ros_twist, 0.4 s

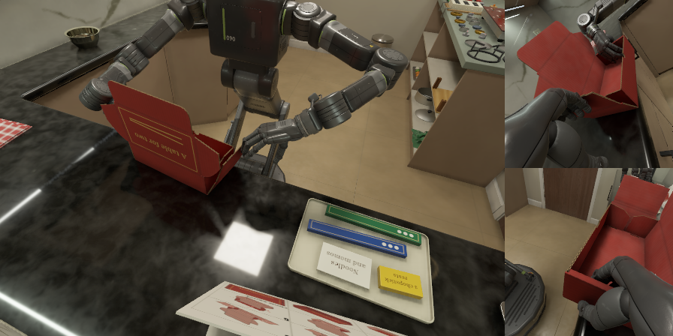R 477 -132 23, -39 4 -92, 9 100 0, 7, tips 17 37 123, 21 57 125, 4 62 123, -12 59 120, -28 89 109. L 517 255 114, 18 -25 -95, -30 91 -29, 72, tips 15 -3 124, 21 -90 126, 4 -90 125, -12 -91 122, -28 -93 108. Base. Camera 1055 417 621, -67 -23 -71, -37 93 4

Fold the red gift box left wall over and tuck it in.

right_twist: {linear: {x: 0.000, y: 0.000, z: 0.000}, angular: {x: 0.00, y: 0.00, z: 0.00}}
right_gripper: {position: 0.000}
right_thumb: {thumb_x: 0.000, thumb_y: 0.000, thumb_z: 0.000}
right_index: {index_x: 0.000, index_y: 0.000, index_z: 0.000}
right_middle: {middle_x: 0.000, middle_y: 0.000, middle_z: 0.000}
right_ring: {ring_x: 0.000, ring_y: 0.000, ring_z: 0.000}
right_little: {little_x: 0.000, little_y: 0.000, little_z: 0.000}
left_twist: {linear: {x: -0.007, y: -0.140, z: 0.040}, angular: {x: 0.11, y: 0.04, z: -0.31}}
left_gripper: {position: 0.072}
left_thumb: {thumb_x: 0.000, thumb_y: 0.000, thumb_z: 0.000}
left_index: {index_x: 0.000, index_y: 0.000, index_z: 0.000}
left_middle: {middle_x: 0.000, middle_y: 0.000, middle_z: 0.000}
left_ring: {ring_x: 0.000, ring_y: 0.000, ring_z: 0.000}
left_little: {little_x: 0.000, little_y: 0.000, little_z: 0.000}
cmd_vel: {linear: {x: 0.000, y: 0.000}, angular: {z: 0.000}}
